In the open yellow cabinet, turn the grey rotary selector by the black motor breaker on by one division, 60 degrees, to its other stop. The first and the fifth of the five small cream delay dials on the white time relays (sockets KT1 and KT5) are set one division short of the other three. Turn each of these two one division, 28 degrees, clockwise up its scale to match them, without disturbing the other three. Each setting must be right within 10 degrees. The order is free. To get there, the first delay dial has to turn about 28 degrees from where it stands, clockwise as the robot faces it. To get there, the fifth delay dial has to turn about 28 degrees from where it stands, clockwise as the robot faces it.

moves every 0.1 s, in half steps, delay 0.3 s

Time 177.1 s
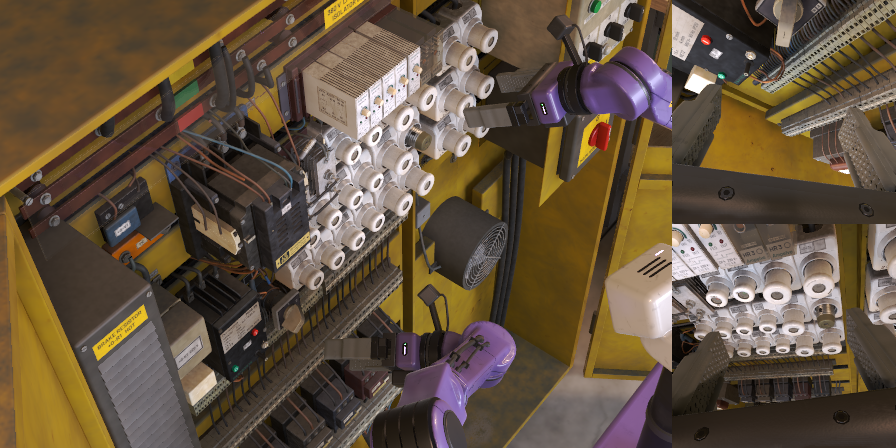C548 R540742522422546543554514583094e645772506 L484813463406526521532587538094e509749389

hold
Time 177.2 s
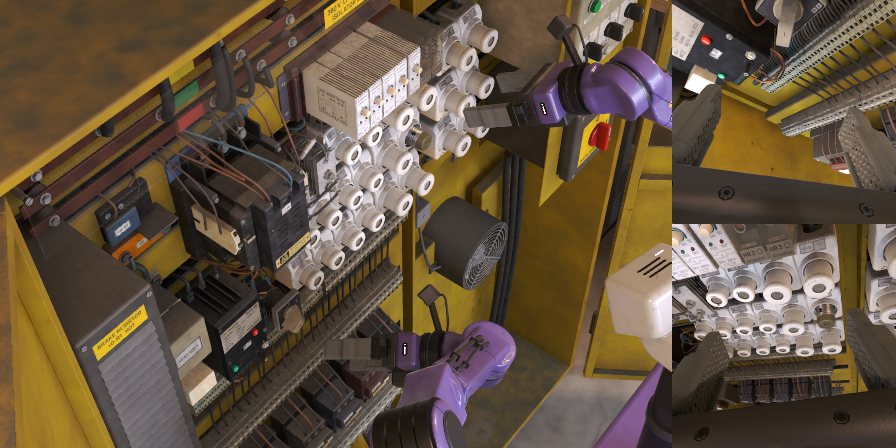C548 R540742522422546543554514583094e645772506 L484813463406526521532587538094e509749389

done
